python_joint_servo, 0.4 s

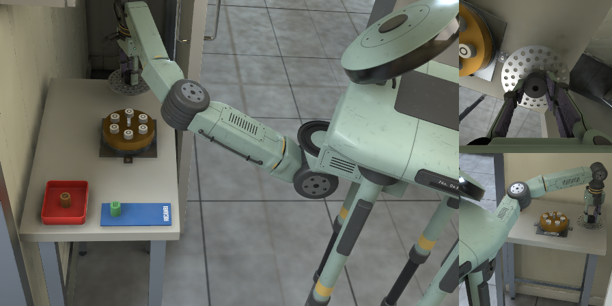R joints -18 110 86 62 74 102 -97, 822 -165 937, 0 0 -100, 77 -64 0, 37. Torso joints 552. Camera 204 1013 1919, 17 -70 -69, -93 -34 12
arm.servo_j([-0.307, 1.922, 1.506, 1.083, 1.283, 1.782, -1.695])
arm.gripper.move(0.037)
torso.move(0.552)

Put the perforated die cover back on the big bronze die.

arm.servo_j([-0.557, 2.021, 1.439, 1.274, 1.165, 1.812, -2.142])
arm.gripper.move(0.025)
